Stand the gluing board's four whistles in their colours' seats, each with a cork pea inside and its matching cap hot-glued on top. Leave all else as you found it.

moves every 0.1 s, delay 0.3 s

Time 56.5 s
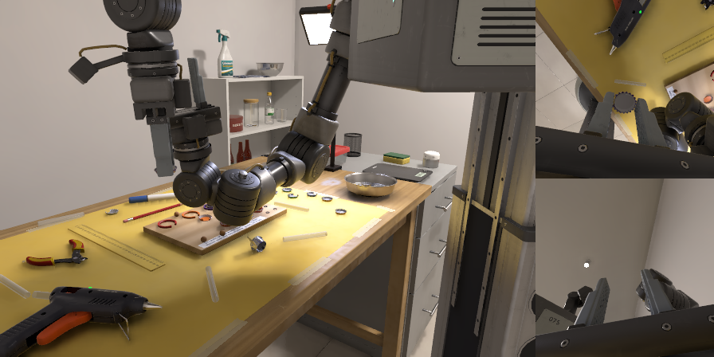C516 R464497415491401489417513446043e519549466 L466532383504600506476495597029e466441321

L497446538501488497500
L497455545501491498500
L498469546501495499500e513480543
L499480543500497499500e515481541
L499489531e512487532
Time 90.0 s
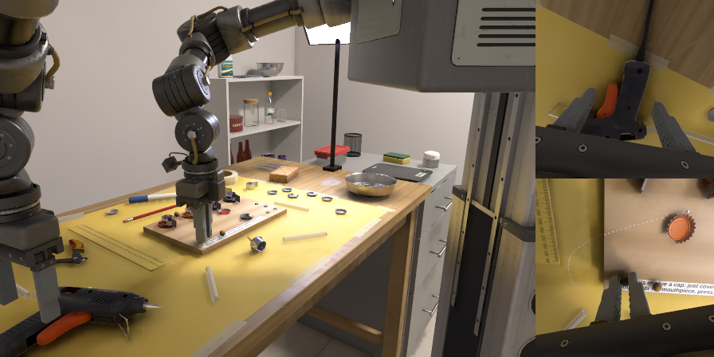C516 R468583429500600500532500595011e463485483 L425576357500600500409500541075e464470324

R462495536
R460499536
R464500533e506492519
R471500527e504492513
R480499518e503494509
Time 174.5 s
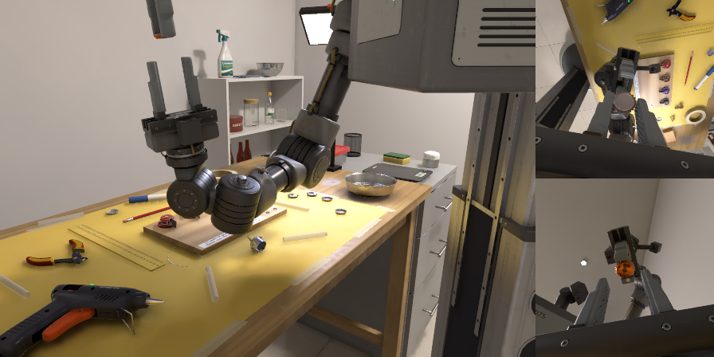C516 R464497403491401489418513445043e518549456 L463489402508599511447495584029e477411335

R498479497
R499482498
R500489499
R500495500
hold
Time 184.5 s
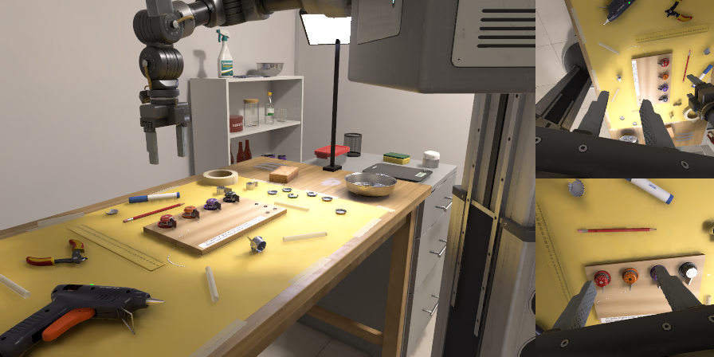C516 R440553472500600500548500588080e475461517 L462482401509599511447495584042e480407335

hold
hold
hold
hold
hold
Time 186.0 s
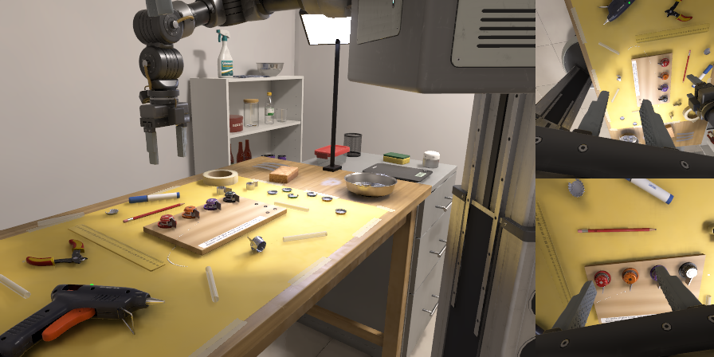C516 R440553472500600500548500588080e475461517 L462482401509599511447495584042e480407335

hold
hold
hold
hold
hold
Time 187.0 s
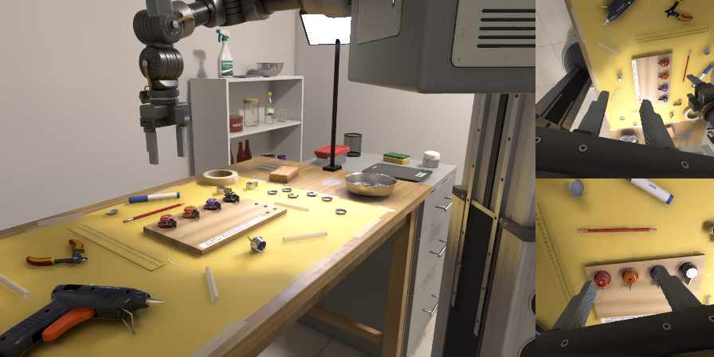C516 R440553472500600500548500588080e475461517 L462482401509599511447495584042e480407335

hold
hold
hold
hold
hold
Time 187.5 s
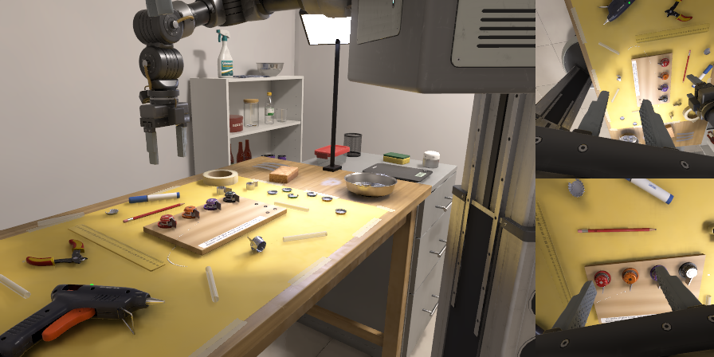C516 R440553472500600500548500588080e475461517 L462482401509599511447495584042e480407335

hold
hold
hold
hold
hold
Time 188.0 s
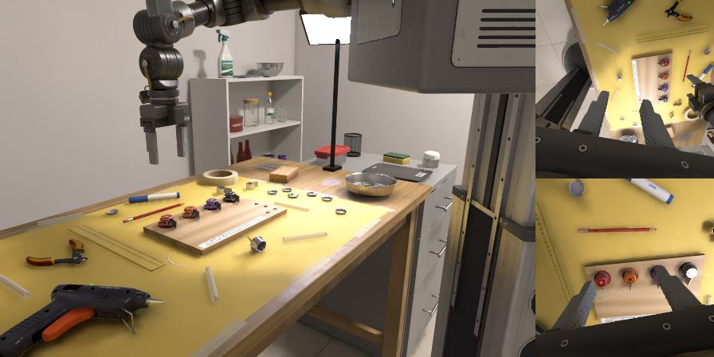C516 R440553472500600500548500588080e475461517 L462482401509599511447495584042e480407335

hold
hold
hold
hold
hold
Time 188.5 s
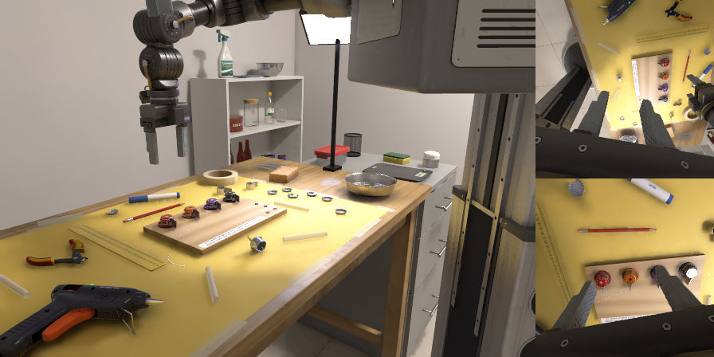C516 R440553472500600500548500588080e475461517 L462482401509599511447495584042e480407335

hold
hold
hold
hold
hold
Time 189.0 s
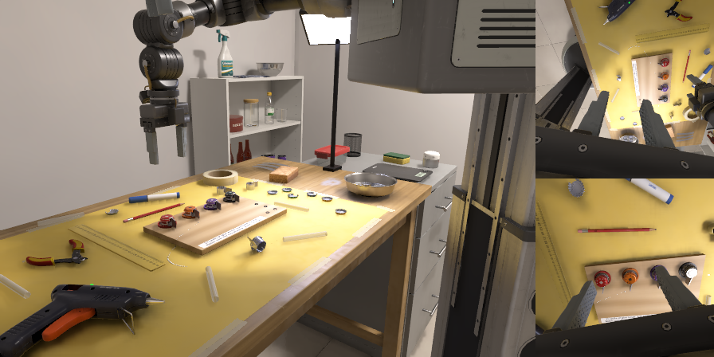C516 R440553472500600500548500588080e475461517 L462482401509599511447495584042e480407335

hold
hold
hold
hold
hold
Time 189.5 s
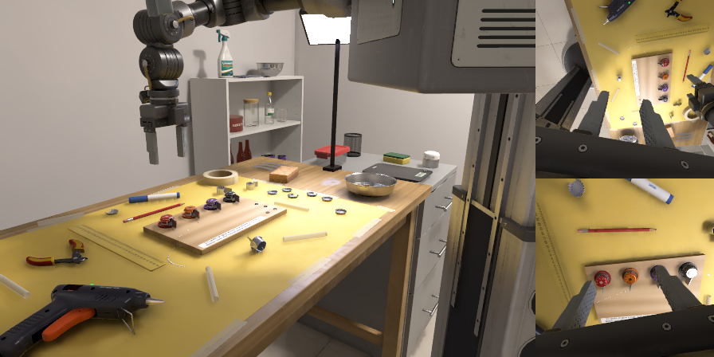C516 R440553472500600500548500588080e475461517 L462482401509599511447495584042e480407335

hold
hold
hold
hold
hold
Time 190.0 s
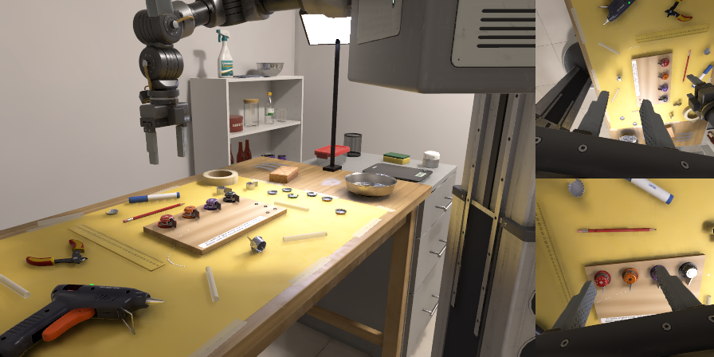C516 R440553472500600500548500588080e475461517 L462482401509599511447495584042e480407335

hold
hold
hold
hold
hold
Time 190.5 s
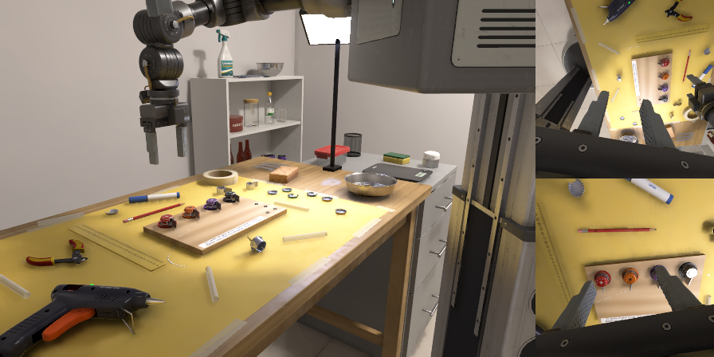C516 R440553472500600500548500588080e475461517 L462482401509599511447495584042e480407335

hold
hold
hold
hold
hold
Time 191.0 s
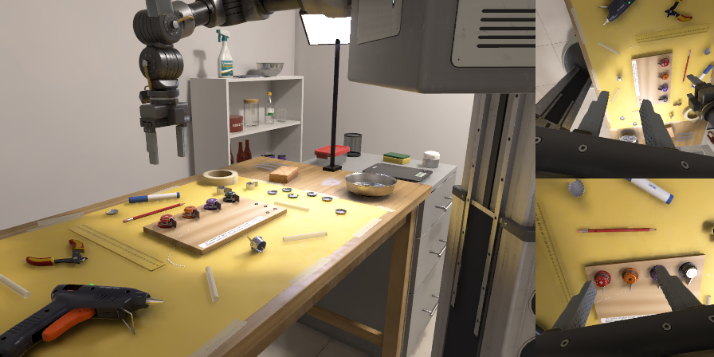C516 R440553472500600500548500588080e475461517 L462482401509599511447495584042e480407335

hold
hold
hold
hold
hold
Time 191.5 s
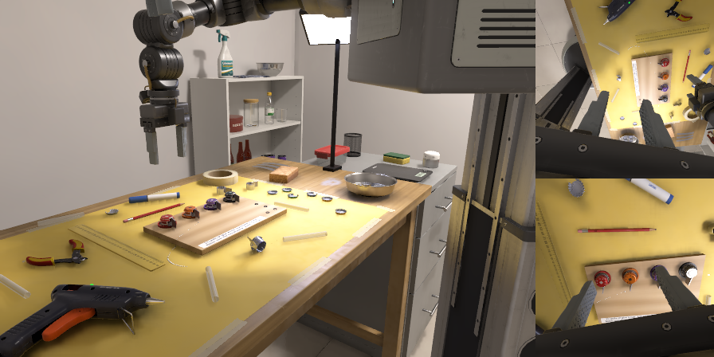C516 R440553472500600500548500588080e475461517 L462482401509599511447495584042e480407335

hold
hold
hold
hold
hold
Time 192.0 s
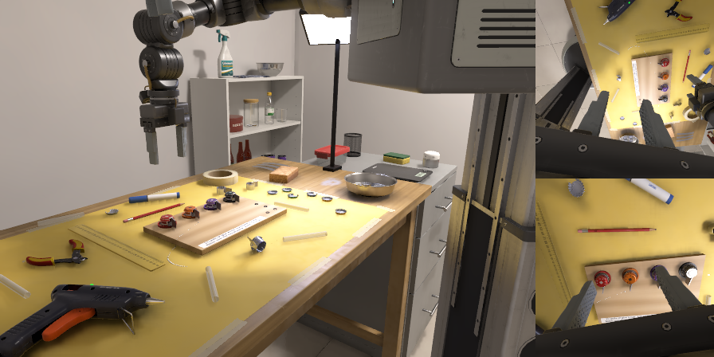C516 R440553472500600500548500588080e475461517 L462482401509599511447495584042e480407335

hold
hold
hold
hold
hold
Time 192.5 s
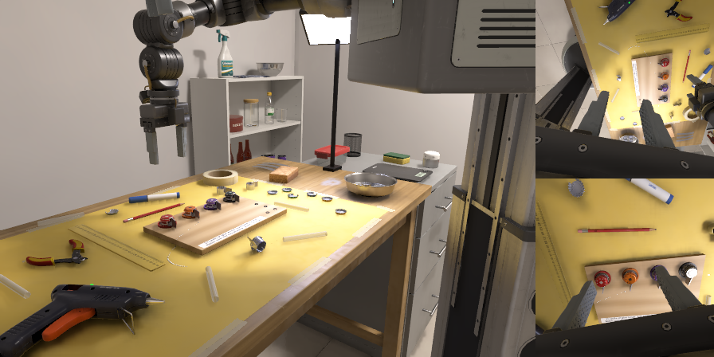C516 R440553472500600500548500588080e475461517 L462482401509599511447495584042e480407335

hold
hold
hold
hold
hold
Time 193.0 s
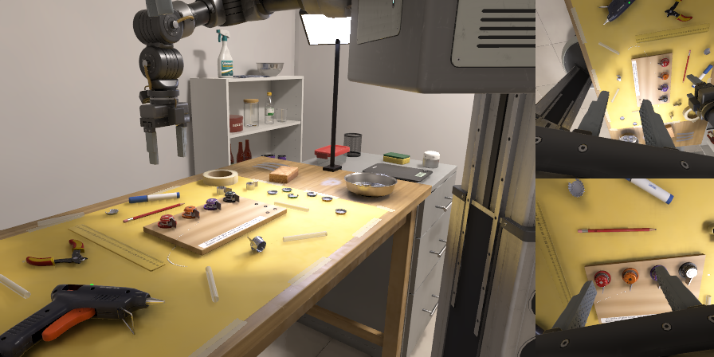C516 R440553472500600500548500588080e475461517 L462482401509599511447495584042e480407335

hold
hold
hold
hold
hold
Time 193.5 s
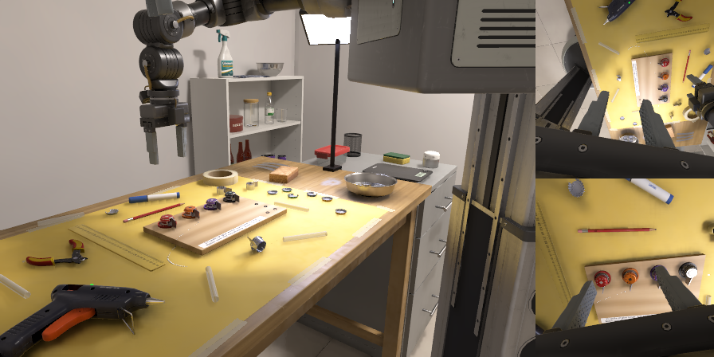C516 R440553472500600500548500588080e475461517 L462482401509599511447495584042e480407335

hold
hold
hold
hold
hold
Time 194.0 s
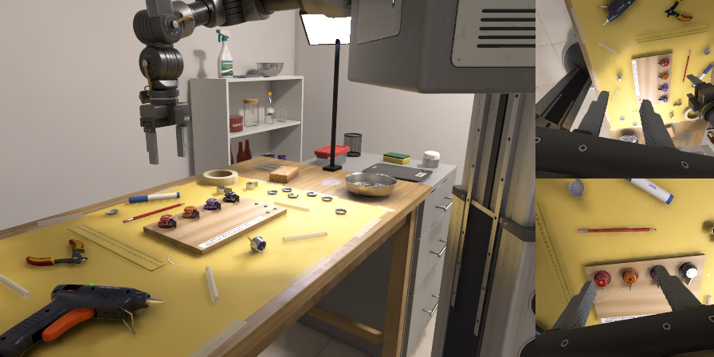C516 R440553472500600500548500588080e475461517 L462482401509599511447495584042e480407335

hold
hold
hold
hold
hold
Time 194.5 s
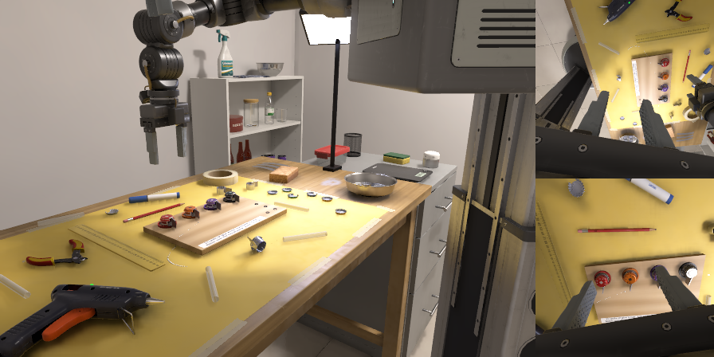C516 R440553472500600500548500588080e475461517 L462482401509599511447495584042e480407335

hold
hold
hold
hold
hold
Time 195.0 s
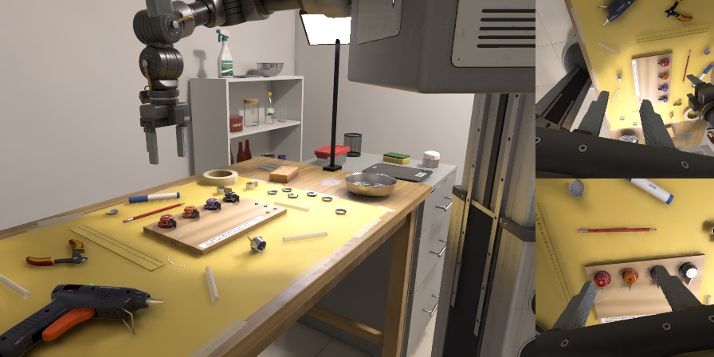C516 R440553472500600500548500588080e475461517 L462482401509599511447495584042e480407335

hold
hold
hold
hold
hold
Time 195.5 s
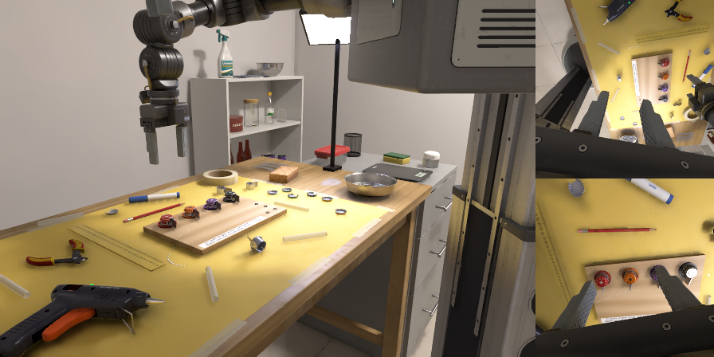C516 R440553472500600500548500588080e475461517 L462482401509599511447495584042e480407335

hold
hold
hold
hold
hold
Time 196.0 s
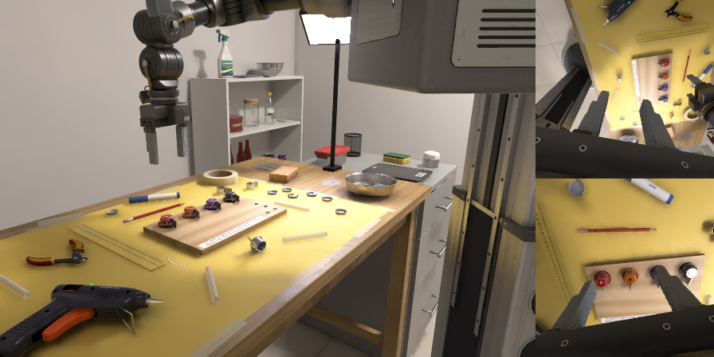C516 R440553472500600500548500588080e475461517 L462482401509599511447495584042e480407335

hold
hold
hold
hold
hold
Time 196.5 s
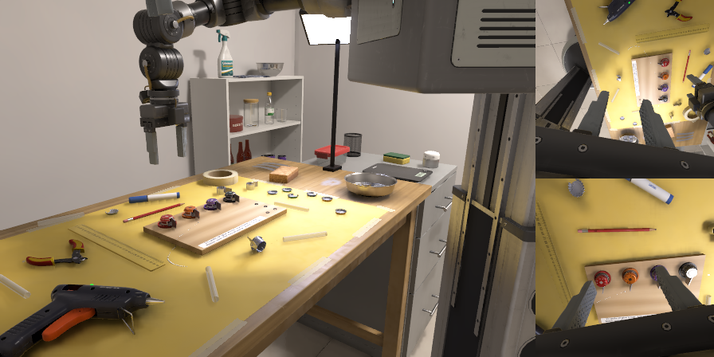C516 R440553472500600500548500588080e475461517 L462482401509599511447495584042e480407335

hold
hold
hold
hold
hold
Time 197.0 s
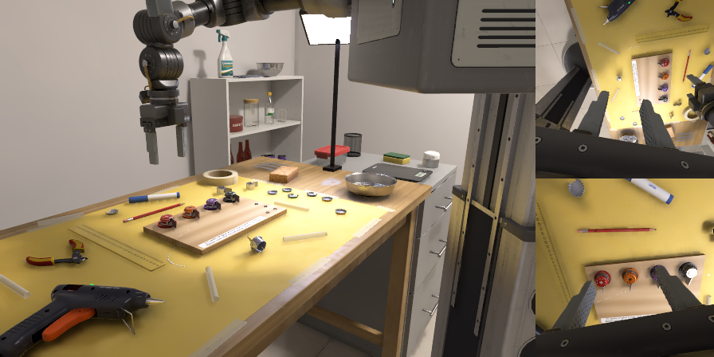C516 R440553472500600500548500588080e475461517 L462482401509599511447495584042e480407335

hold
hold
hold
hold
hold
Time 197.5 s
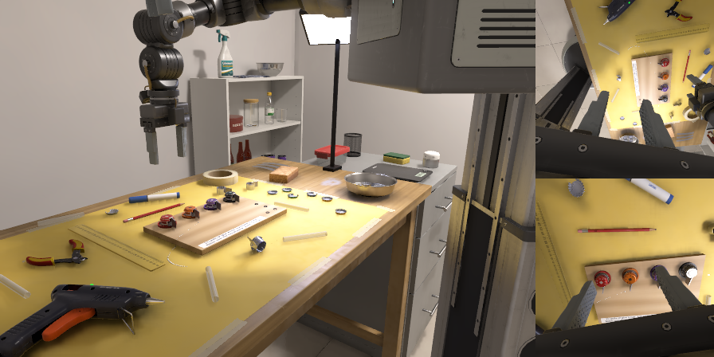C516 R440553472500600500548500588080e475461517 L462482401509599511447495584042e480407335

hold
hold
hold
hold
hold
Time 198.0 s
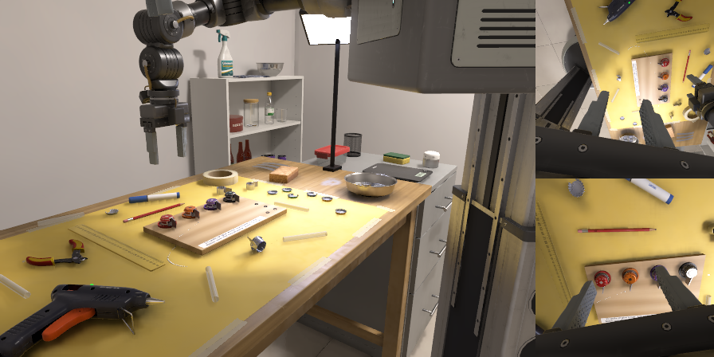C516 R440553472500600500548500588080e475461517 L462482401509599511447495584042e480407335

hold
hold
hold
hold
hold
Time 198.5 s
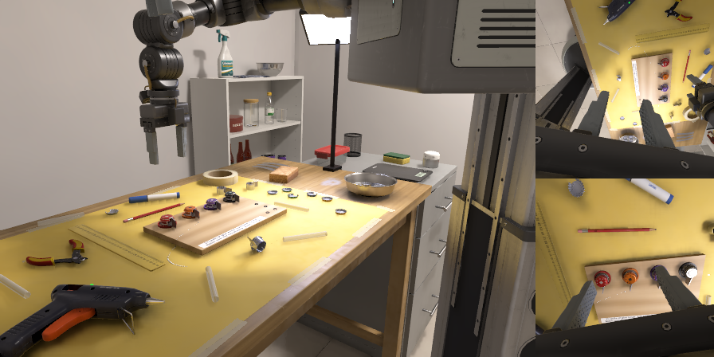C516 R440553472500600500548500588080e475461517 L462482401509599511447495584042e480407335

hold
hold
hold
hold
hold
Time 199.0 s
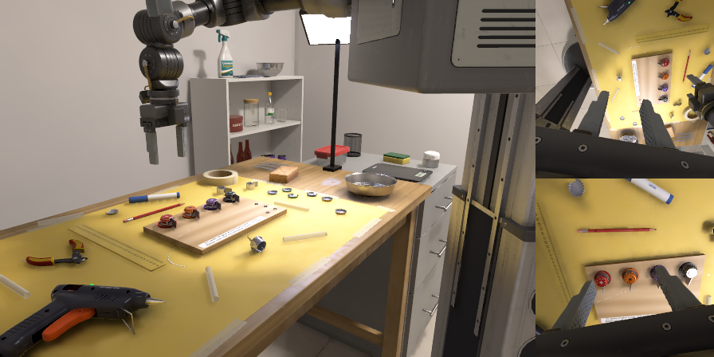C516 R440553472500600500548500588080e475461517 L462482401509599511447495584042e480407335

hold
hold
hold
hold
hold
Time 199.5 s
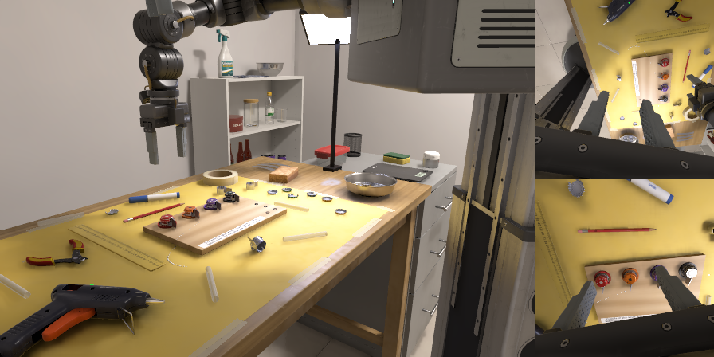C516 R440553472500600500548500588080e475461517 L462482401509599511447495584042e480407335

hold
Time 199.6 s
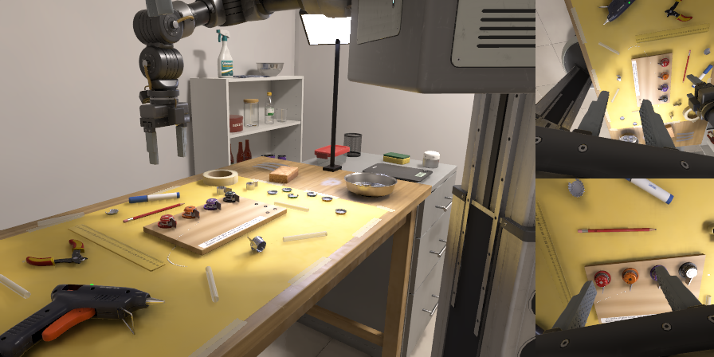C516 R440553472500600500548500588080e475461517 L462482401509599511447495584042e480407335

hold
hold
hold
hold
hold
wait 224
done
